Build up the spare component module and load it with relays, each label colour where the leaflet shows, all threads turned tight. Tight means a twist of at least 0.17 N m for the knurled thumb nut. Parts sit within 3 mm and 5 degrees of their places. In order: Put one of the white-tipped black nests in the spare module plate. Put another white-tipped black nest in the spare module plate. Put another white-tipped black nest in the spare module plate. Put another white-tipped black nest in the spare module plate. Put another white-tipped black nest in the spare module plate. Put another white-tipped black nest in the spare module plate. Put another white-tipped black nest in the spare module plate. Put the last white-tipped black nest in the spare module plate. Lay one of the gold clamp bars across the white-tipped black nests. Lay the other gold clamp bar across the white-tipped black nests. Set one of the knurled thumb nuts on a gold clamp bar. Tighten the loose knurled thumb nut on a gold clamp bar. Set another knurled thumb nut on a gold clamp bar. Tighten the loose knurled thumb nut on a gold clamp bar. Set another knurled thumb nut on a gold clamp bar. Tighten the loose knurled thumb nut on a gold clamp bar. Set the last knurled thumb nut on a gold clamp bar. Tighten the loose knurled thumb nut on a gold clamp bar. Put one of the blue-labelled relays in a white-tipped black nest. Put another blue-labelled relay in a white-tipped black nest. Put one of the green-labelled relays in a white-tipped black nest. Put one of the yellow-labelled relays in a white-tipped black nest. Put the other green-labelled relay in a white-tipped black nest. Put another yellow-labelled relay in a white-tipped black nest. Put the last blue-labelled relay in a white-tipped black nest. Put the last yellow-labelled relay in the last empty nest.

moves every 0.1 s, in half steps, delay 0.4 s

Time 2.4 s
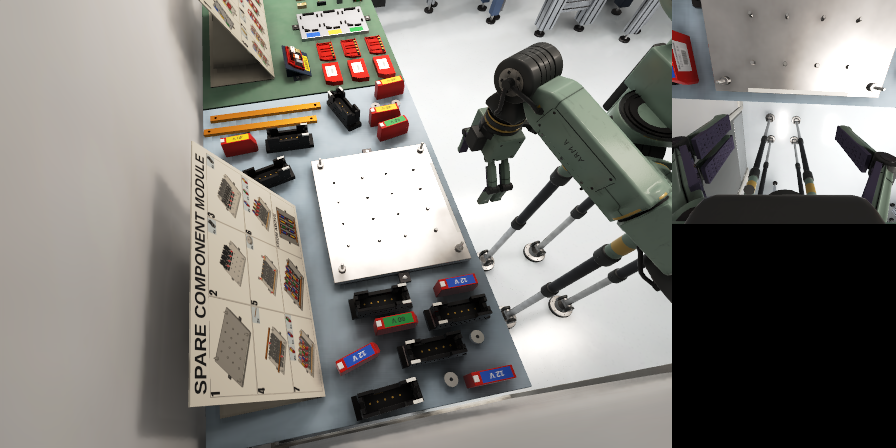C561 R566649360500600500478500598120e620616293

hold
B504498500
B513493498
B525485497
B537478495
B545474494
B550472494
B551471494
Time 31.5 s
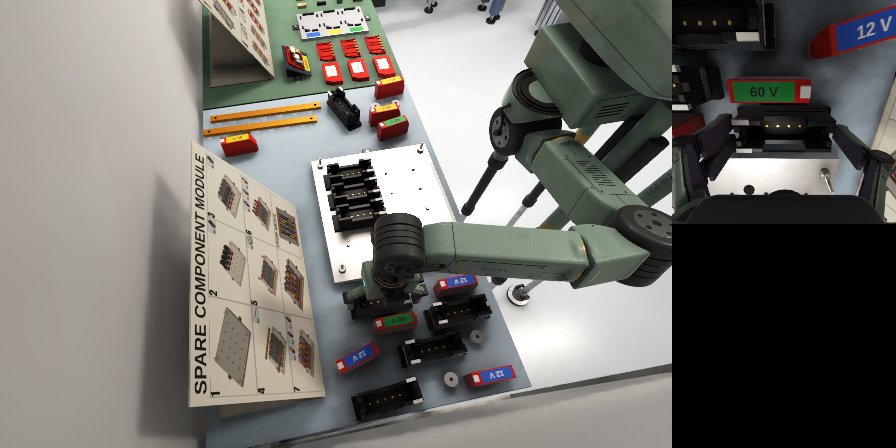C561 R517673301500600500402500482115e607620305

hold
hold
hold
hold
hold
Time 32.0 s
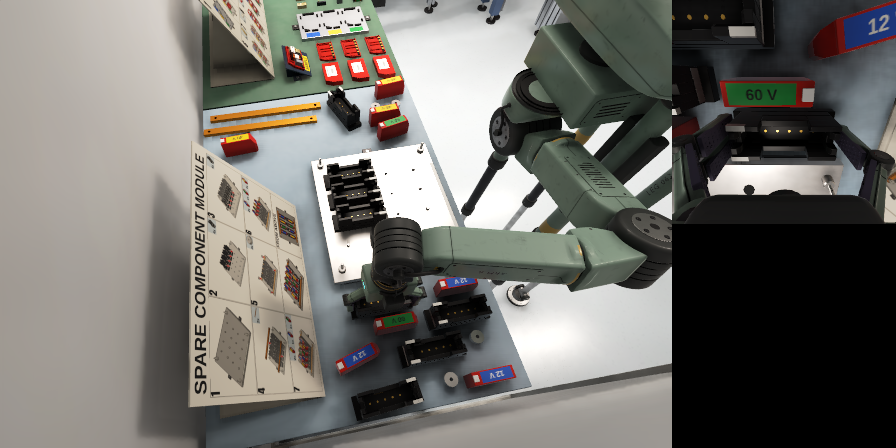C561 R517675301500600500402500482115e607622304

hold
hold
hold
hold
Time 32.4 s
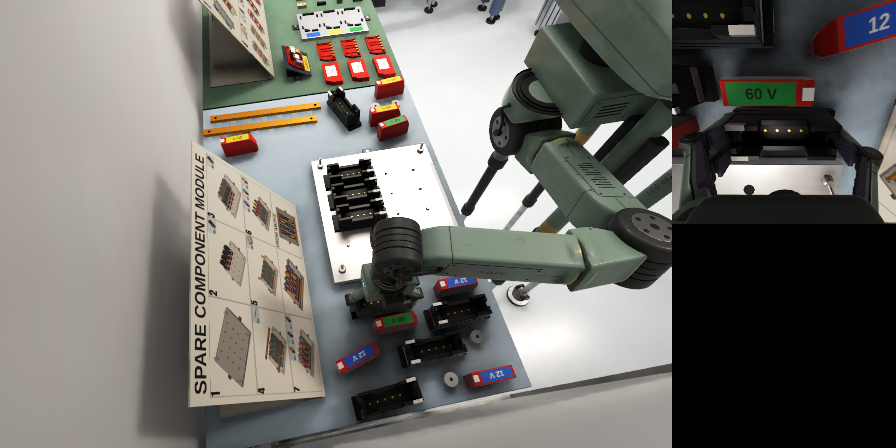C561 R517675301500600500402500482105e607622304

R500466500
R500432500
R500412508
R496412522
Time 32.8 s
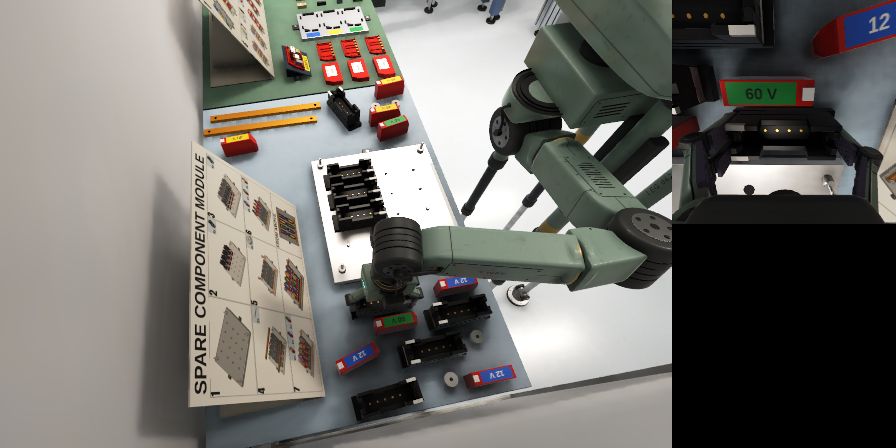C561 R517675301500600500402500482105e607622304

R489432557e480470511
R483458593e470492502
R479476613e464492502
R479486613
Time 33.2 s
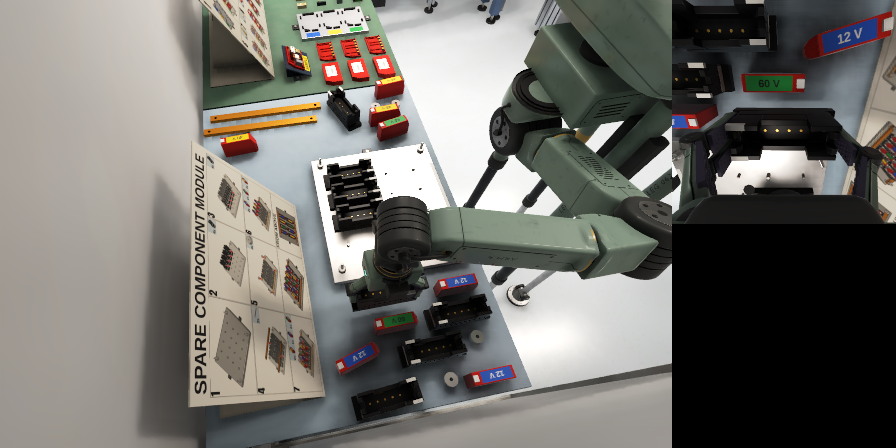C561 R517661303500600500402500482105e606616306

R484508589
R489530566
R495542532
R497542510
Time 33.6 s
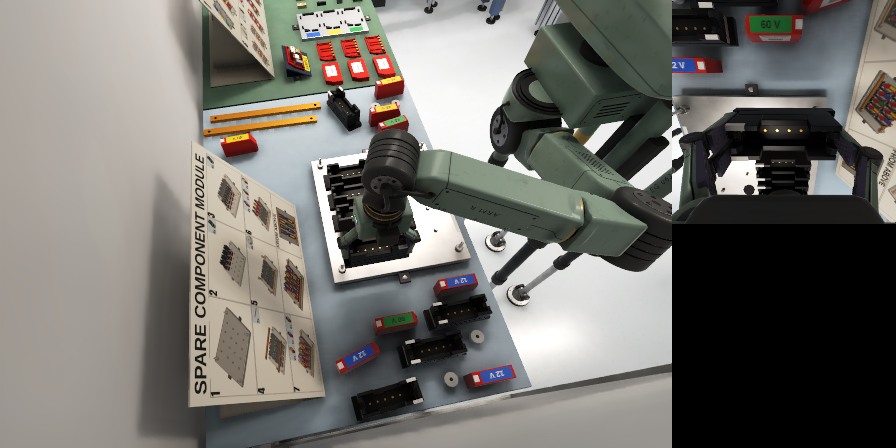C561 R513652323500600499402500482105e601612307

R498540499500500500500
R500538500
R500522500
hold
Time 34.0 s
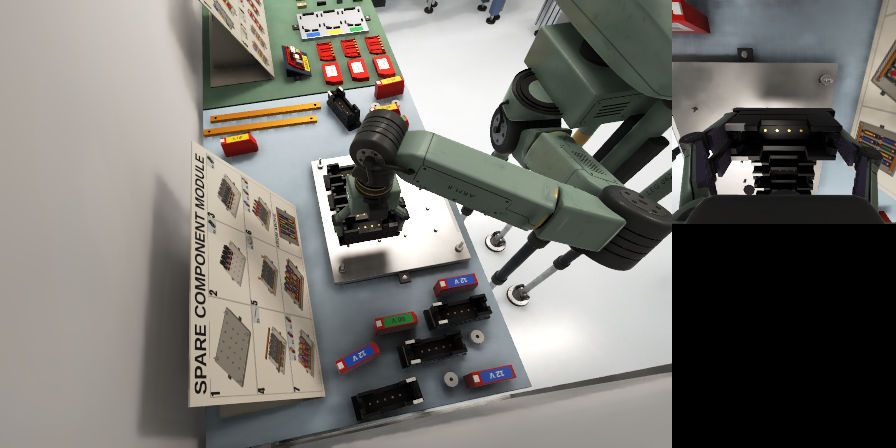C561 R511659335500600500402500482105e596612308

hold
hold
hold
R502506501
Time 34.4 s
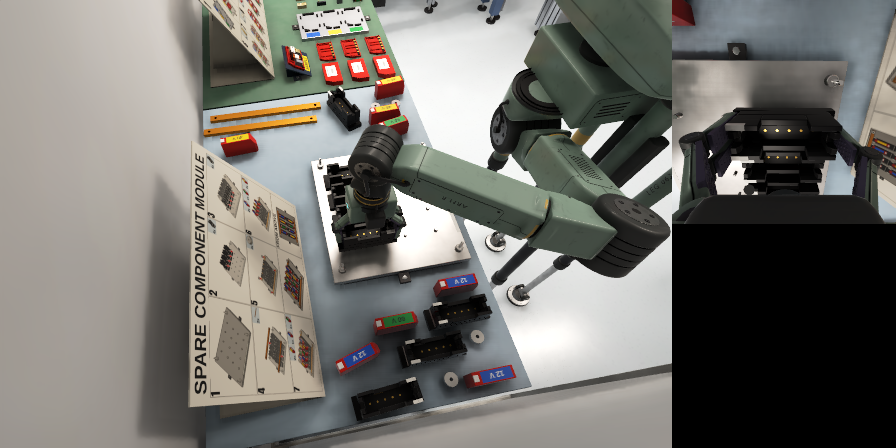C561 R511665335500600499402500482105e595615306

R502512501
R501516498
R501516498502500501500
R500516500
R500516500
hold
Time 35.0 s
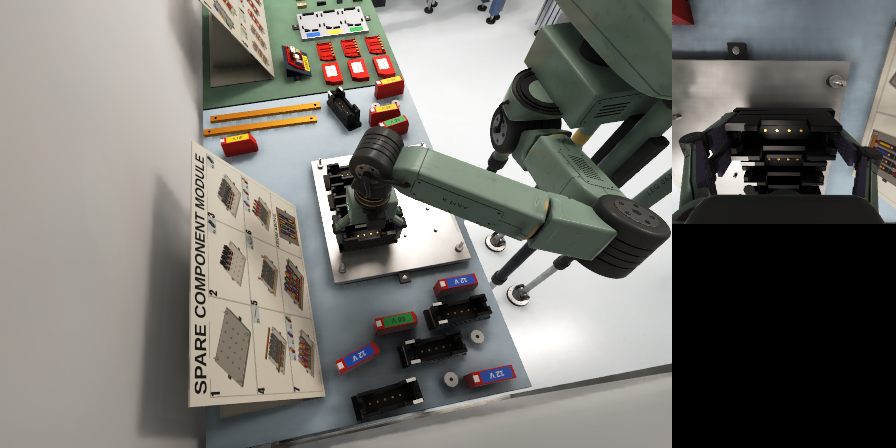C561 R511666335500600499402500482105e596616306

hold
hold
R500502500500500500510
R500500500500500500507
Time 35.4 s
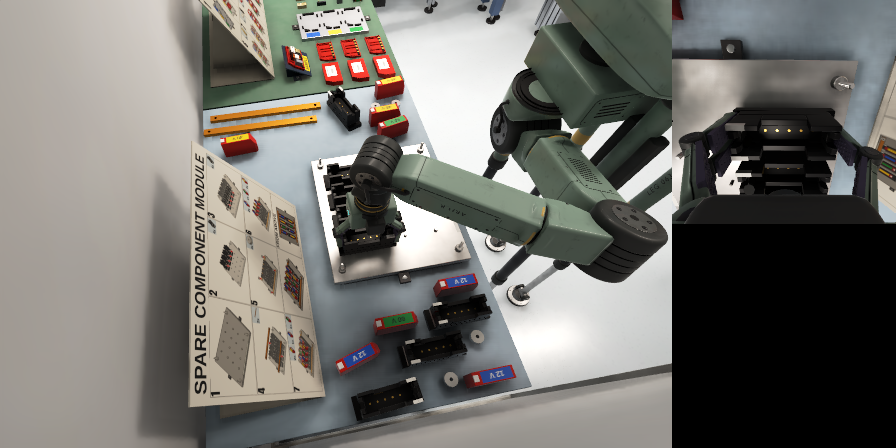C561 R511670334500600500402500482105e596618305

hold
hold
hold
hold
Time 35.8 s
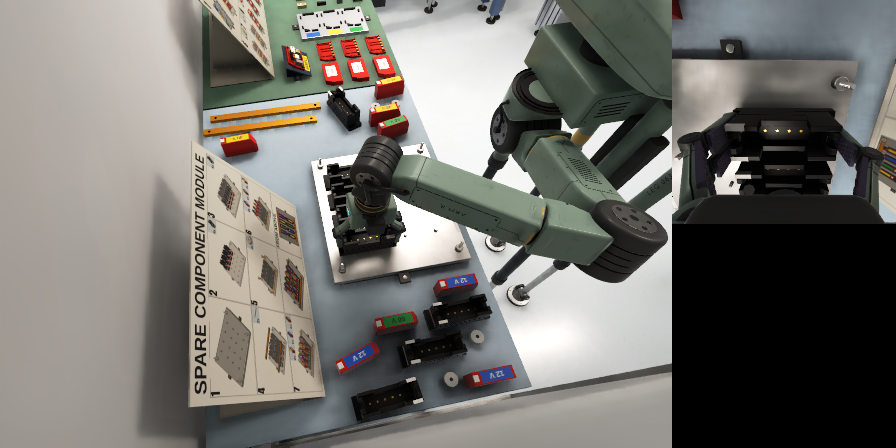C561 R511670334500600500402500482109e596618305

hold
R500466500
R501432504500500500460
R497420524500498500460
R494428548501496498460
R491458581501492498460e453486511
